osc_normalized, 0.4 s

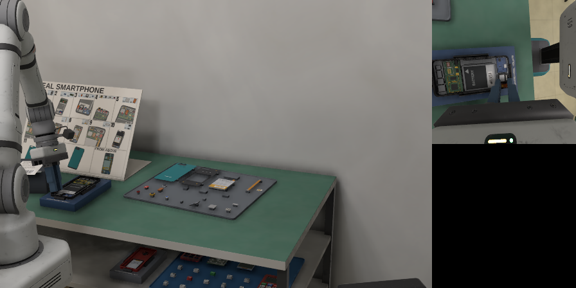R 405 124 852, -16 -27 -95, -98 -3 18, 14. Base. Camera -952 -996 1539, 87 39 -31, 41 -91 -1

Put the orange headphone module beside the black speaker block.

[0.002, 0.001, -0.011, 0.014, -0.002, 0.000, 0.78, 0.000, 0.000, 0.000]
